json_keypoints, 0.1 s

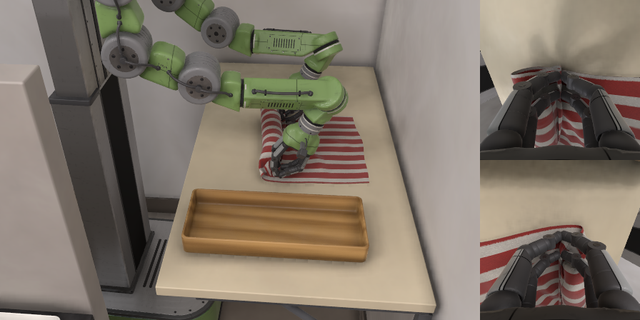R 430 -133 823, -42 0 -91, -91 -2 42, 0, tips 18 -2 146, 18 7 147, -18 8 146, -18 -7 146. L 426 142 823, -42 -1 -91, 91 2 -42, 0, tips 17 6 147, 18 -6 145, -18 -6 146, -18 8 147. Base. Camera 462 -1196 1655, -11 79 -60, 99 12 -1
{"right": {"points": [480.4, -132.0, 932.2, 439.4, -132.4, 819.0, 421.3, -132.8, 827.3], "thumb": [18.2, -2.1, 146.3], "index": [18.4, 7.0, 146.7], "middle": [-18.4, 8.0, 146.1], "ring": [-18.4, -6.9, 145.6]}, "left": {"points": [476.7, 143.7, 931.6, 435.4, 142.5, 818.5, 417.3, 142.1, 826.9], "thumb": [17.4, 6.1, 147.5], "index": [18.4, -6.4, 145.2], "middle": [-18.4, -5.6, 146.2], "ring": [-18.4, 7.8, 146.7]}, "base": [0.0, 0.0, 0.000]}

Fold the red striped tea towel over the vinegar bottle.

{"right": {"points": [477.0, -134.1, 928.7, 435.4, -135.0, 815.8, 417.3, -135.3, 824.2], "thumb": [18.2, -14.2, 146.3], "index": [18.4, 14.0, 145.7], "middle": [-18.4, 14.0, 146.1], "ring": [-18.4, -13.9, 145.6]}, "left": {"points": [473.9, 144.6, 927.9, 432.0, 144.1, 815.0, 413.9, 143.7, 823.5], "thumb": [18.4, 14.1, 146.5], "index": [18.4, -14.4, 146.2], "middle": [-18.4, -13.6, 146.2], "ring": [-18.4, 13.8, 146.7]}, "base": [0.0, -0.1, 0.000]}
